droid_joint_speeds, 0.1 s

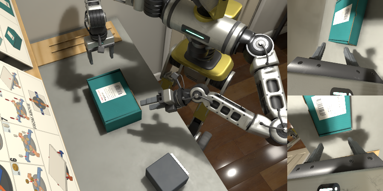R joints 94 84 -83 133 96 -97 -11, 309 -313 182, 3 -1 -100, 87 -50 4, 80. L joints 66 44 -85 135 32 -44 -29, 372 -26 156, 43 -74 -51, -49 28 -82, 59. Torso joints 390. Base. Camera 841 268 1037, -47 -31 -83, -58 82 2

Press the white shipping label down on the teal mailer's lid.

[0.01, 0.17, 0.05, 0.00, 0.03, -0.05, -0.17, 0.27, 0.00, 0.01, 0.00, -0.01, 0.01, 0.02, -0.01, 0.46, 0.000, 0.000, 0.000, 0.00]
